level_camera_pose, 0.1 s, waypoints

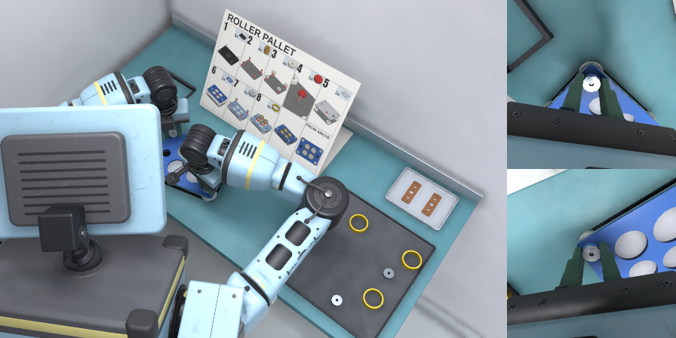R -140 1181 622, 0 100 0, -74 0 68, 24. L -244 1179 793, 0 100 0, 99 0 10, 24. Base. Camera 1231, -2 87 50, 100 2 0
R465795406500600500426500568024 L439795448500600500599500510024 B500500500

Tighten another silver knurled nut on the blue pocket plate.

R465795406500600500487500599000 L439795448501600500583500444000
